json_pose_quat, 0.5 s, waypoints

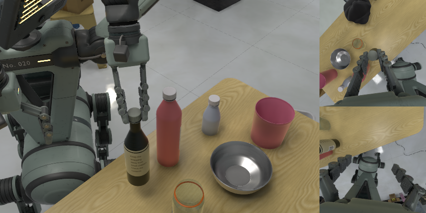R 482 10 1053, 0 0 -100, 0 -100 0, 116. L 448 254 1060, 41 -1 -91, -1 -100 0, 27. Camera 968 192 1573, -71 16 -69, 22 97 0
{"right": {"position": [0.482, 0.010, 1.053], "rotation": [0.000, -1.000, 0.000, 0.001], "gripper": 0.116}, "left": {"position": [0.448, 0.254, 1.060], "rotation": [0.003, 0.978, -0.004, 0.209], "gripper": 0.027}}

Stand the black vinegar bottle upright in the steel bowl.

{"right": {"position": [0.481, 0.010, 1.053]}, "left": {"position": [0.455, 0.379, 1.120], "rotation": [-0.001, 0.978, 0.000, 0.210], "gripper": 0.018}}
